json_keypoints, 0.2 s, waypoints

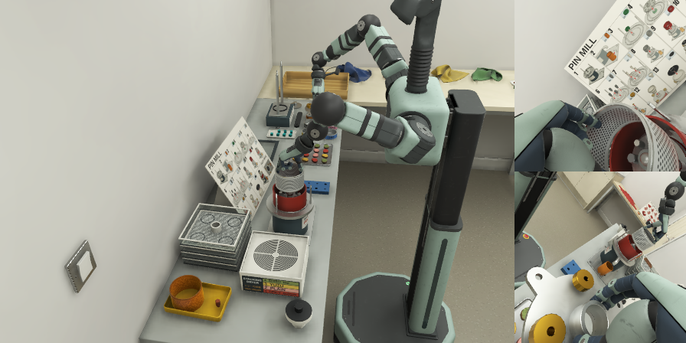R 390 -446 271, 0 0 -100, -1 100 0, 35, tips 13 15 104, 20 62 106, 5 63 105, -9 36 47. L 452 100 265, 0 1 -100, -100 1 0, 49, tips 12 3 105, 13 -81 106, 5 -37 62, -7 -28 56. Base. Camera 263 1377 1118, 19 -81 -55, -98 -20 -5
{"right": {"points": [389.7, -446.2, 390.7, 390.2, -473.0, 270.6, 389.6, -418.3, 270.9], "thumb": [12.6, 15.2, 104.4], "index": [20.1, 61.9, 105.6], "middle": [5.2, 63.0, 104.9], "ring": [-9.1, 36.1, 46.7]}, "left": {"points": [452.8, 99.0, 384.7, 417.5, 100.1, 264.8, 487.0, 99.5, 264.5], "thumb": [12.5, 3.1, 104.7], "index": [13.2, -81.4, 106.1], "middle": [5.1, -36.6, 62.2], "ring": [-7.4, -28.1, 55.9]}, "base": [0.0, 0.0, 0.000]}

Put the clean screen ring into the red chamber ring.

{"right": {"points": [389.4, -445.0, 392.8, 389.9, -464.5, 272.8, 389.4, -424.7, 272.9], "thumb": [15.3, 46.3, 94.4], "index": [17.8, 47.2, 102.4], "middle": [4.7, 47.0, 99.0], "ring": [-9.1, 36.2, 46.7]}, "left": {"points": [452.8, 100.7, 376.0, 407.4, 101.3, 256.2, 497.5, 100.5, 255.9], "thumb": [13.3, 16.8, 100.3], "index": [13.6, -95.1, 101.5], "middle": [5.3, -36.7, 62.2], "ring": [-7.6, -27.6, 55.6]}}
